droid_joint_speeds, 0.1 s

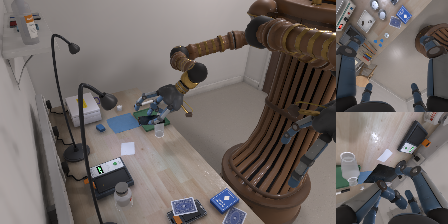R joints 29 75 -81 106 32 -103 85, 814 -113 940, 65 -26 -72, 67 -27 70, 21, tips 0 34 122, 32 -5 181, 0 75 179, -34 -1 182. L joints -23 109 80 97 -110 -98 13, 623 500 1109, 0 0 -100, 0 -100 0, 195, tips 0 110 179, 110 0 179, 0 -110 179, -110 0 179. Torso joints 198. Camera 1175 676 1552, -41 -72 -56, -87 49 1

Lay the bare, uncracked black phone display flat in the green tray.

[0.63, 0.01, -0.07, 0.32, 0.10, 0.39, -0.40, 0.89, 0.000, 0.000, 0.000, 0.000, 0.000, 0.000, 0.000, 0.000, 0.000, 0.000, 0.000, 0.000, 0.00, 0.00, 0.00, 0.00, 0.00, 0.00, 0.00, 0.00, 0.000, 0.000, 0.000, 0.000, 0.000, 0.000, 0.000, 0.000, 0.000, 0.000, 0.000, 0.000, 0.001]
